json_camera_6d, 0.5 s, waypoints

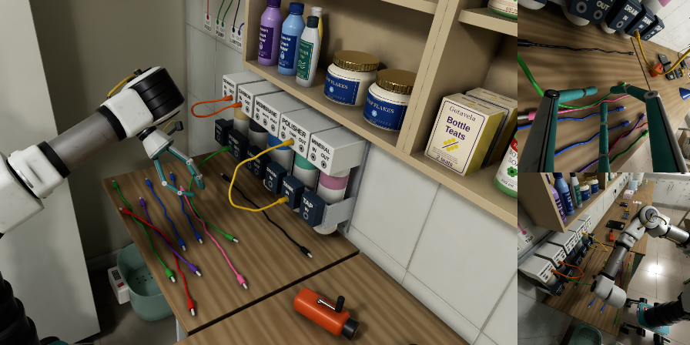R -177 45 1185, 65 75 15, -16 32 -93, 30, tips 0 -21 199, 18 11 200, -19 11 199. Base. Camera 780, 8 -84 -54
{"arm": {"position": [-0.177, 0.045, 1.185], "rotation": [0.744, -0.585, -0.323, -0.155, 0.319, -0.935], "gripper": 0.030, "thumb": [0.000, -0.021, 0.199], "index": [0.018, 0.011, 0.200], "middle": [-0.019, 0.011, 0.199]}, "base": [0.000, 0.000, 0.000]}

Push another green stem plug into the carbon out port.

{"arm": {"position": [-0.166, 0.138, 1.106], "rotation": [0.653, -0.284, -0.702, -0.571, 0.425, -0.703], "gripper": 0.030, "thumb": [0.000, -0.022, 0.199], "index": [0.018, 0.011, 0.200], "middle": [-0.018, 0.010, 0.199]}, "base": [0.000, 0.000, 0.000]}
